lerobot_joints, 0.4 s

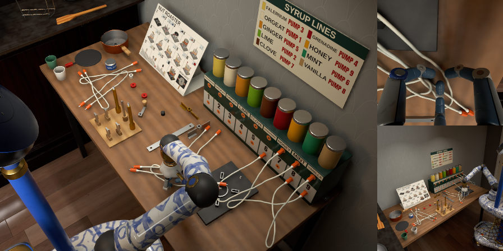R joints 24 54 73 118 118 -61 110, 406 197 18, 0 0 -100, -87 50 0, 20, tips 0 -18 133, 16 9 133, -16 9 133. Torso joints 513. Base. Camera -20 -502 1324, 38 53 -76, 81 -59 0
{"j1.pos": 24.5, "j2.pos": 54.4, "j3.pos": 73.1, "j4.pos": 118.0, "j5.pos": 117.7, "j6.pos": -61.4, "j7.pos": 110.5, "grip.pos": 14, "thumb_x.pos": 0.0, "thumb_y.pos": -18.3, "thumb_z.pos": 132.7, "index_x.pos": 15.7, "index_y.pos": 9.0, "index_z.pos": 132.8, "middle_x.pos": -16.0, "middle_y.pos": 8.9, "middle_z.pos": 132.9, "t1.pos": 513.1, "forward.pos": 0.0, "left.pos": 0.0, "turn_left.pos": 0.0}

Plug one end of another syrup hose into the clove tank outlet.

{"j1.pos": 22.9, "j2.pos": 55.8, "j3.pos": 70.4, "j4.pos": 118.1, "j5.pos": 115.2, "j6.pos": -59.7, "j7.pos": 111.0, "grip.pos": 15, "thumb_x.pos": 0.0, "thumb_y.pos": -18.3, "thumb_z.pos": 132.7, "index_x.pos": 16.4, "index_y.pos": 9.1, "index_z.pos": 132.5, "middle_x.pos": -15.9, "middle_y.pos": 8.8, "middle_z.pos": 133.0, "t1.pos": 513.2, "forward.pos": 0.0, "left.pos": 0.0, "turn_left.pos": 0.0}
